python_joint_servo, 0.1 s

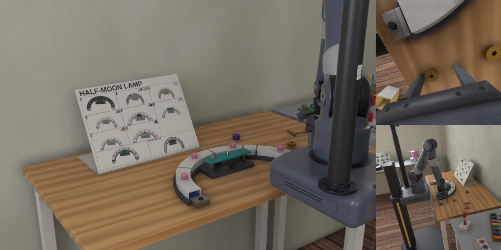R joints 39 43 124 0 14 -129, 270 -173 16, 0 0 -100, 100 0 0, 75. Torso joints 581. Base. Camera -697 984 612, 80 -51 -32, -55 -84 -1
arm.servo_j([0.689, 0.747, 2.164, 0.000, 0.236, -2.260])
arm.gripper.move(0.075)
torso.move(0.581)
base.move(0.000, 0.000, 0.000)

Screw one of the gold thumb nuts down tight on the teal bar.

arm.servo_j([0.692, 0.745, 2.164, 0.018, 0.237, -2.285])
